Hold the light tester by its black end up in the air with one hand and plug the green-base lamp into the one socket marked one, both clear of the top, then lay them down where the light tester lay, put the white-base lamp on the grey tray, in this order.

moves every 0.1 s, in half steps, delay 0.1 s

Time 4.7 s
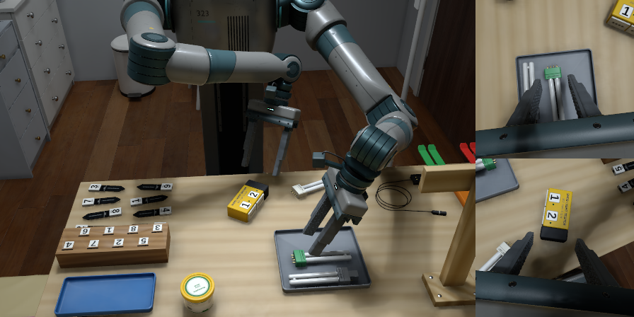C537 R512691491477587456412500547078e452610491 L538693429461592496490500599049e596661505

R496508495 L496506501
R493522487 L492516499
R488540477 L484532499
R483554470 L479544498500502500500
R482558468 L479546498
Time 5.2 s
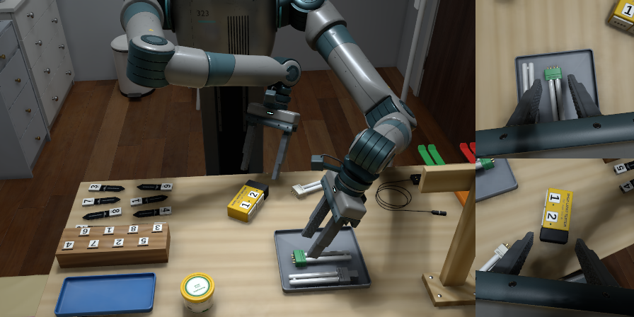C537 R512694490476586456412500547078e452612491 L537695429461592496490500599049e595662505

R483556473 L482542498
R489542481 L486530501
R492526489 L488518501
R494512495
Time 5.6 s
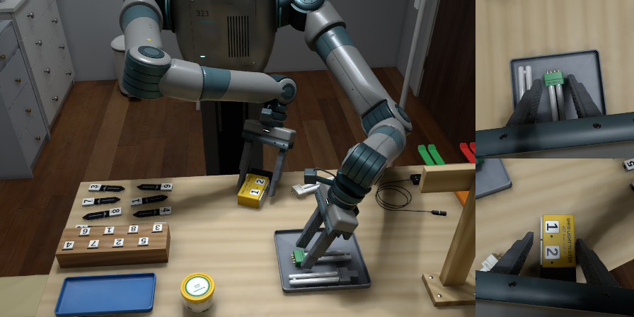C537 R509703485476587456412500547078e449617490 L534703428461592497491500600049e593665505

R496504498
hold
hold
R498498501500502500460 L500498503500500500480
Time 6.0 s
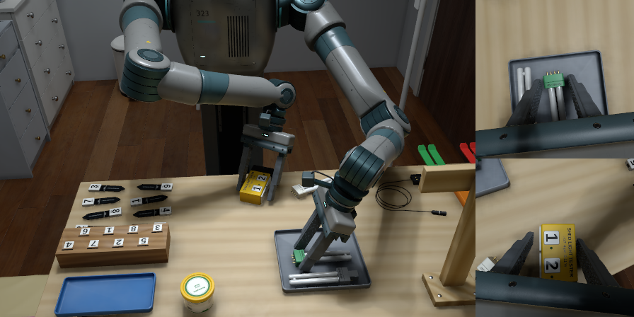C537 R509705484476586456412500547078e448619490 L533704428461592497491500600049e592666505

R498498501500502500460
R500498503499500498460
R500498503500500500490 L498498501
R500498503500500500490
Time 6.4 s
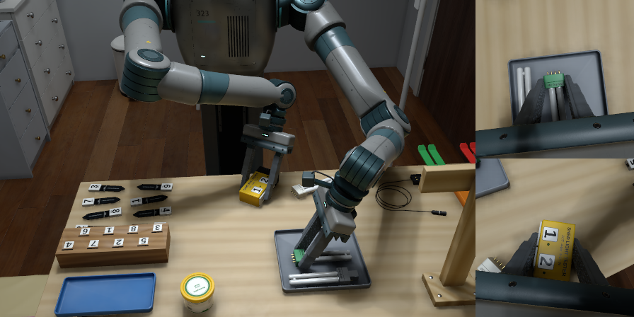C537 R509705484477586456412500547060e448619490 L534704428461592497491500600036e593666506

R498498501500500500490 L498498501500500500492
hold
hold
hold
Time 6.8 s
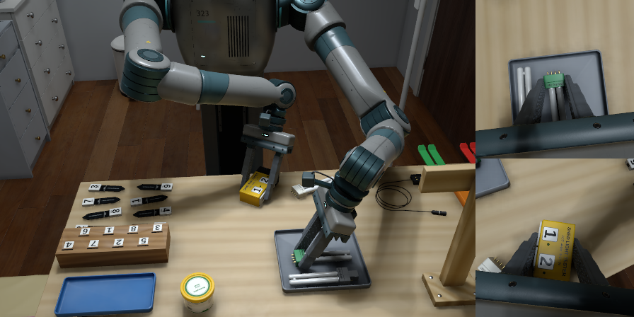C537 R509705484477586456412500547060e448619490 L534704428461592497491500600036e592666505

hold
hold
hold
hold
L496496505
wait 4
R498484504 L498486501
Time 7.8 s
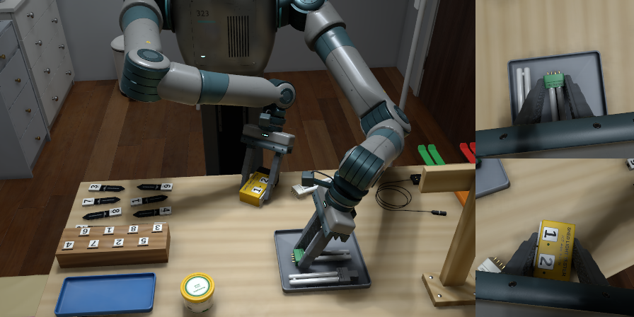C537 R509705483477586456412500547060e448619490 L533704428461592497491499600036e593666506

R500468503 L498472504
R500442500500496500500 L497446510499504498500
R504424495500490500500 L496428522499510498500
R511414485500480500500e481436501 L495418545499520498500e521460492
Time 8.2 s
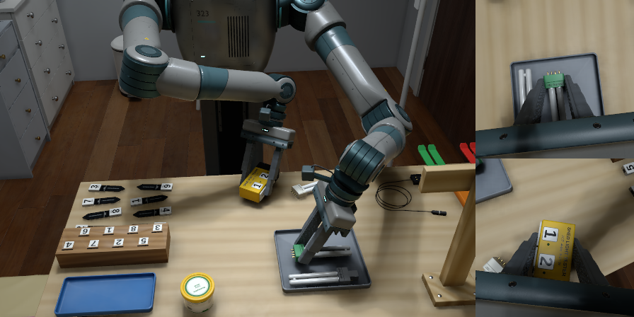C537 R509700483477587455411500546060e448616490 L533699429461592497492500600036e593664505

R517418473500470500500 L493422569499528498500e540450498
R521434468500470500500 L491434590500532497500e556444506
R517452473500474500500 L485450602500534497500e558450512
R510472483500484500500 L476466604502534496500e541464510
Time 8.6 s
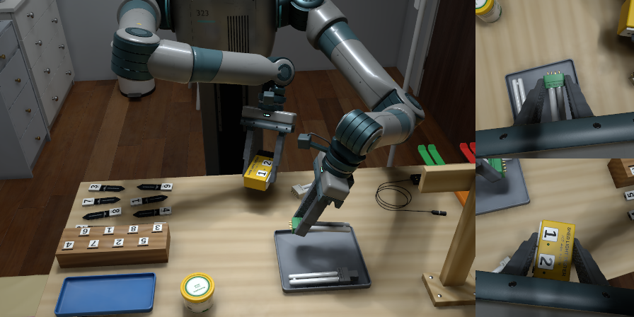C537 R512687479484587453405500532060e445606490 L532687440463593501506501600036e599657505

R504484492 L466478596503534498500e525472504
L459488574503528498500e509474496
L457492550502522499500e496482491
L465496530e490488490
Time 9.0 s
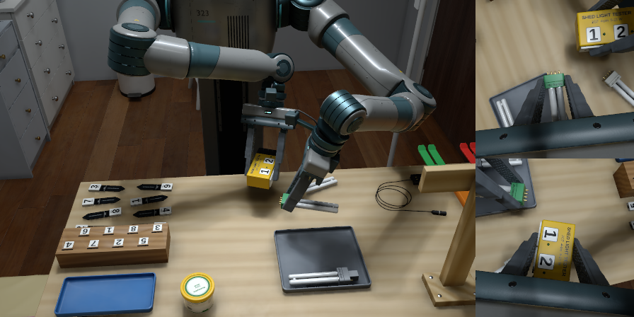C537 R513685477486587452404500527060e443603490 L527684454465593508524501597036e605651506

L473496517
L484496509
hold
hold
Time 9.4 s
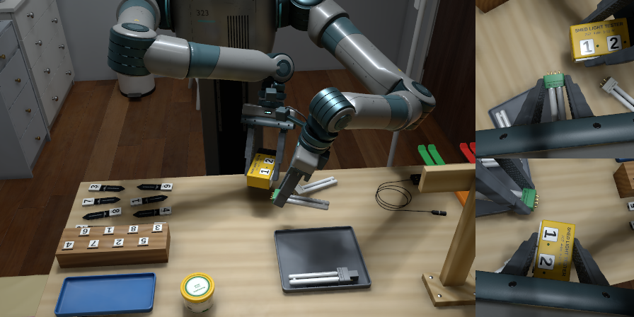C537 R513685477486587452404500527060e443603490 L523683456465593509527500596036e604650505

hold
R493508497
R486520491500502500500
R473540480500504500500
R466556473500506500500
